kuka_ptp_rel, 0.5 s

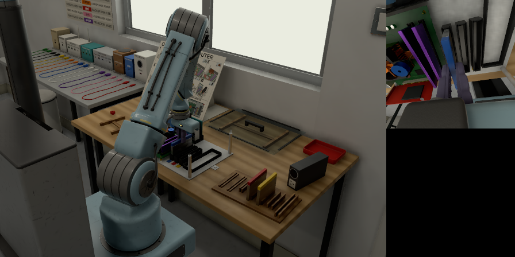R joints -13 41 25 110 -40 40 47, 475 250 76, 1 0 -100, 1 -100 0, 8. Torso joints 473. Base. Camera -359 -614 742, 64 61 -46, 69 -72 0

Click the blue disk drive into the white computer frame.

PTP_REL {A1 0.01, A2 -0.02, A3 -0.01, A4 0.04, A5 0.00, A6 -0.06, A7 0.03}
GRIP(23.8)
